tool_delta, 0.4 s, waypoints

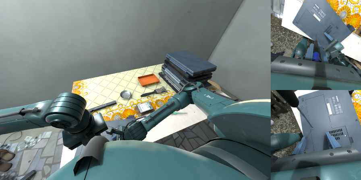R -111 533 129, -57 82 -5, -10 -1 99, 66. L -149 383 114, 0 100 1, 83 0 56, 17. Base. Head -20 45. Camera 572, 0 71 71, 100 0 0

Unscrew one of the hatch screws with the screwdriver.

R500501502499500500499 L502497500500500611483 B500500500
